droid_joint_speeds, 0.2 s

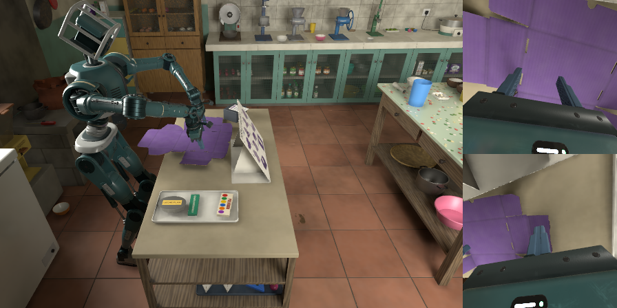R joints 101 30 -121 92 91 -53 62, 535 -132 136, 22 11 -97, -1 -99 -11, 0. L joints 85 44 -112 97 71 -58 55, 504 218 62, 22 -2 -97, -9 -100 0, 70. Torso joints 425. Base. Camera 735 -1469 980, -3 83 -55, 100 3 -1

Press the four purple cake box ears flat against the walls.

[0.09, 0.40, -0.09, 0.60, -0.36, 0.19, 0.32, 1.00, -0.28, -0.33, 0.06, -0.79, 0.37, 0.13, -0.57, 0.36, 0.000, 0.000, 0.000, 0.00]
